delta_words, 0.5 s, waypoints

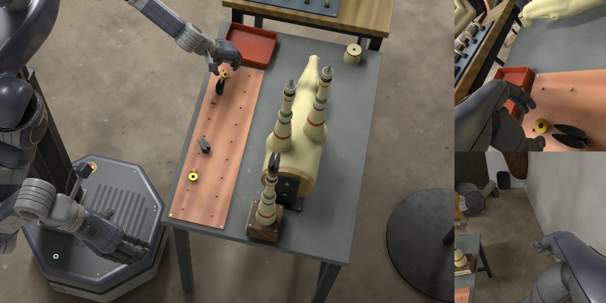R -203 1405 556, 34 87 36, 72 0 -70, 96, tips 15 -12 123, 21 106 124, 4 106 125, -13 107 122, -28 104 102. L 17 1805 1271, -1 100 0, -90 -1 -45, 44, tips 15 -17 125, 24 -76 125, 6 -76 125, -10 -40 66, -22 -39 60. Base. Camera 1847, 1 88 47, 100 -1 0

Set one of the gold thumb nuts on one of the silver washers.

R right 0 L down 24 near 1 tipaway 0 close 16t500492500i500509500m500509500r500500500l500500500 B500500500
